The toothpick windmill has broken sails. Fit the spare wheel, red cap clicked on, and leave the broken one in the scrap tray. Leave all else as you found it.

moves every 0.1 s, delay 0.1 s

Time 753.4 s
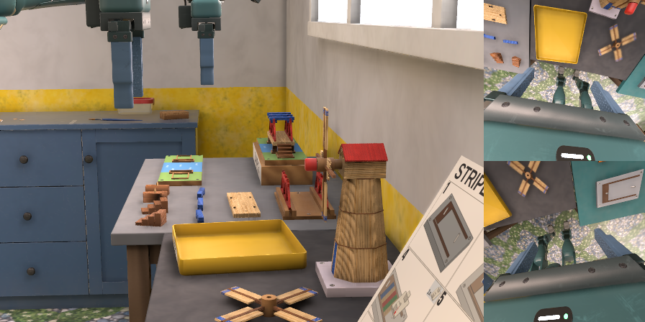C511 R463525473500600501503501400110e437480403 L485528563500600500503500400110e439485621

hold
R500501500 L500501500
R500505500e500505500 L500505500e500505500
R500510500e500510500 L500510500e500510500
R500515500e500516500 L500515500e500516500
R500519500e500519500 L500519500e500519500
R500524500e500522500 L500524500e500522500
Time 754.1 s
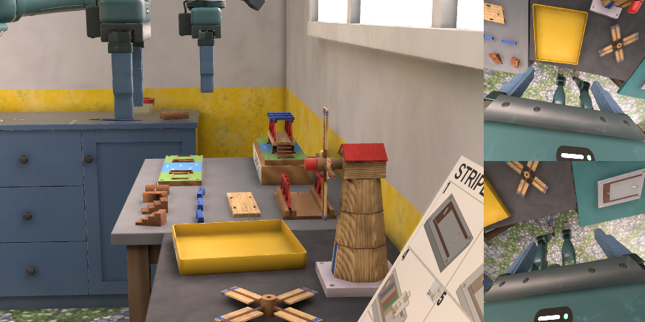C511 R463529473500600501503501400110e437484403 L485531563500600500504500400110e439489621

R500527500e500524499 L500527500e500524501
R500522500e500521500 L500522500e500520500
R500520500e500520500 L500520500e500520500
R500520500e500520500 L500520500e500520500
R500520500e500519500 L500520500e500520500
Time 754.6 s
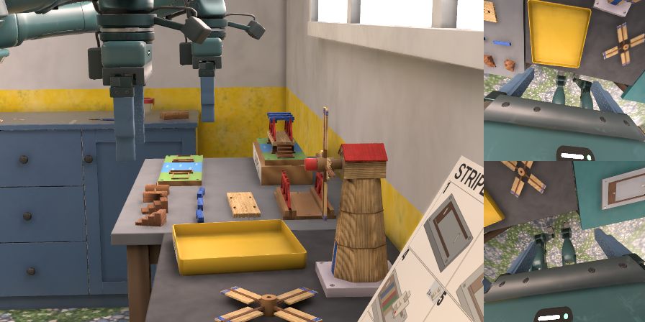C511 R463542473500600501503501400110e437498402 L484545563500600500504500400110e439503621

R500519500e500519500 L500519500e500519500
R500518500e500519500 L500519500e500519500
R500518500e500519500 L500519500e500519500
R500519500e500519500 L500519500e500519500
R500519500e500519500 L500519500e500519500
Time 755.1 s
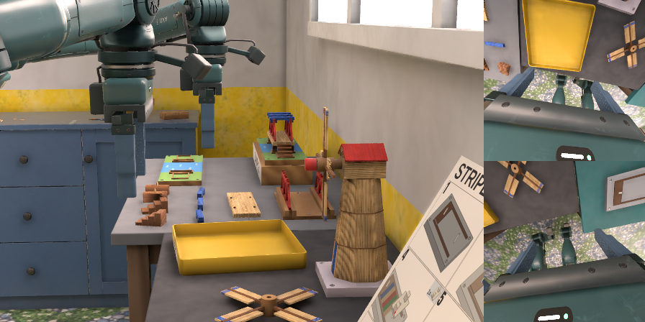C511 R463551473500600501503501400110e437506402 L485554563500600500504500400110e439511621

R500519500e500519500 L500519500e500519500
R500519500e500519500 L500519500e500519500
R500519500e500519500 L500519500e500519500
R500519500e500519500 L500518500e500519500
R500519500e500519500 L500518500e500519500
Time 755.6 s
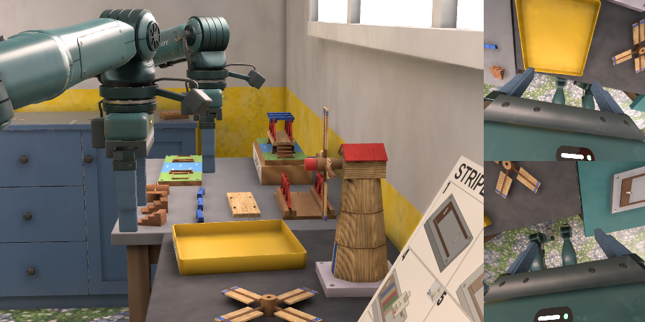C511 R463562473500600501503501400110e437516402 L485564563500600500504500400110e439521621

R500518500e500518500 L500518500e500518500
R500517500e500517500 L500517500e500517500
R500516500e500517500 L500517500e500517500
R500517500e500518500 L500518500e500518500
R500518500e500518500 L500518500e500518500
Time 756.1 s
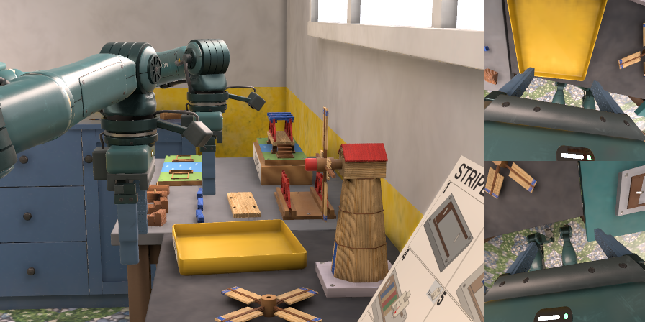C511 R463571473500600501503501400110e437525402 L485574563500600500504500400110e439530621

R500518500e500517500 L500517500e500517500
R500517500e500517500 L500516500e500516500
R500517500e500517500 L500517500e500517500
R500517500e500517500 L500517500e500518500
R500515500e500516500 L500515500e500517500
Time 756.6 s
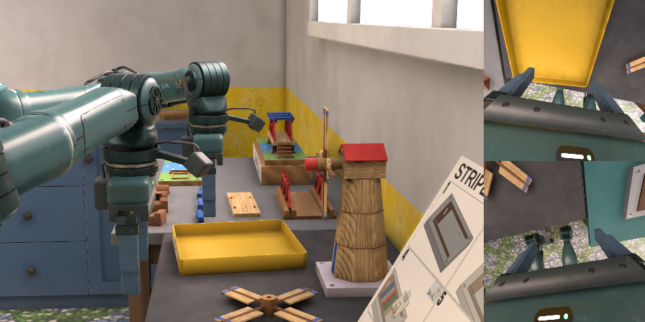C511 R463580473500600501503501400110e437535402 L485583563500600500503500400110e439539621

R500511500e500514500 L500511500e499513499
R500506500e500509501 L500506500e500507499
Le500505500
hold
hold
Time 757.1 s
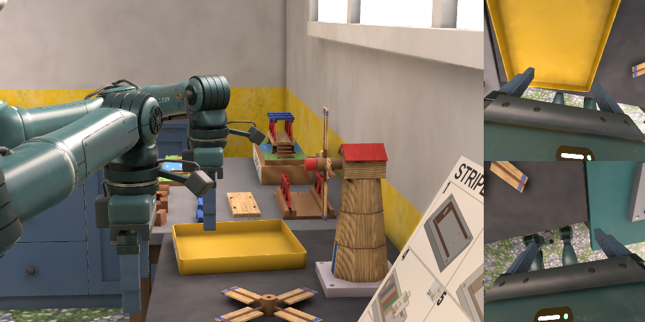C511 R463585473500600501503501400110e437540403 L485587563500600500504500400110e439545621

hold
R501499501500500499460 L500499501500500500460
R506492506500501496460 L502491504499500498460
R512483512500502492460 L506481509498500495460
R518474520500503487460 L511471516498499490460
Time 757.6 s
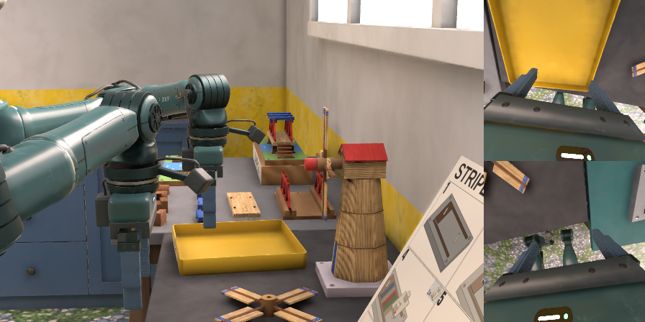C511 R464584474503600501502501400099e437540403 L485586564501600499503499400095e439545621

R521468526500504484460 L515467521498498487460
R520467529501504482463 L517472523499496484467
R517469531501504481500 L517481522500495483500
R513474533500505481500 L517485518501496483500
R509478535500506482500 L516486516502496483500
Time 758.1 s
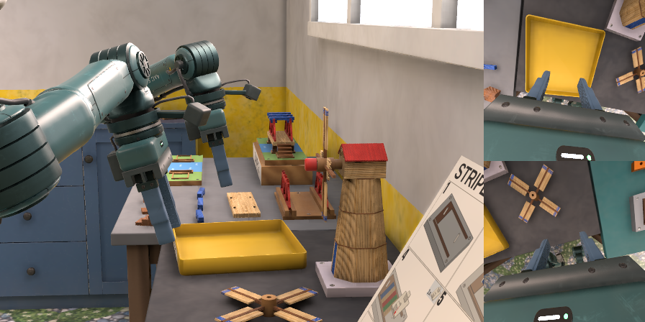C511 R474568487530595500496501400054e444530414 L493572574525597497508495400050e431541628

R504483536501506482500e509478536 L515485513502497483500
R499488537500505482500e508478538 L513481510501498482500
R494495539500505482500e508481544 L511476507501500482500
R491500540500505481500e503477550 L510473506500501482500
R490506539499505481500e498475555 L510470505500501483500
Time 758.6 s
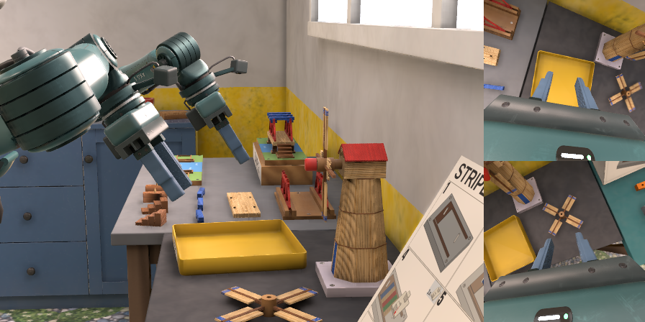C511 R475561509562578494485504401044e450517440 L501561580556583500510494401044e424541634

R491509537499504481500e493475558 L509468504499502483500
R497511534498503482500e490480557 L507472502499502486500
R504511530497501482500e491489552 L504480501499501491500
R513508524497499482500 L502489501500501495500
R521504519497497482500 L501496500
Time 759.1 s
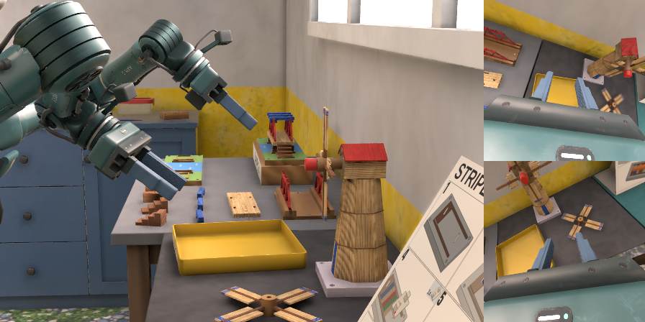C511 R474566527584553487481505402044e447509467 L504548582574567497506490401044e420540637

R530499514497496482500
R537494510497494482500
R543489507497493482500
R547486504496493483500
R550483502497493484500
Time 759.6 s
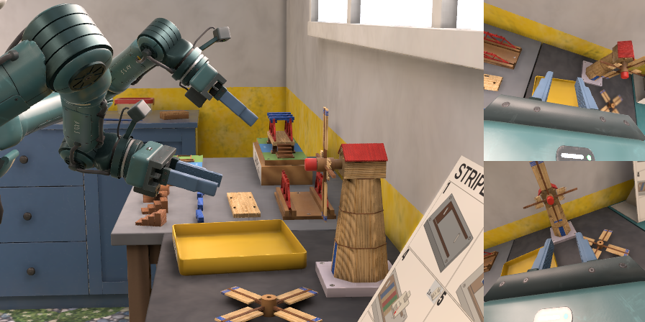C511 R493564532597522493492504400044e446510473 L504547582575566497505490401044e420540637

R549482500497493485500
R540484499498494488500
R529488499499496491500
R515494499
R505498499
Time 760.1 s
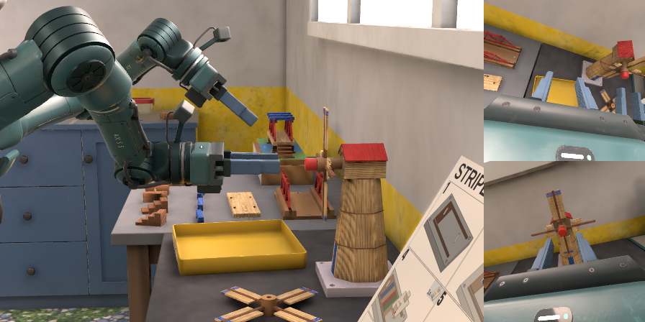C511 R512556533600501501501500400044e447510472 L504547582575566497505490401044e420540637

hold
hold
R509503503500500500492
R518506505
R520506505
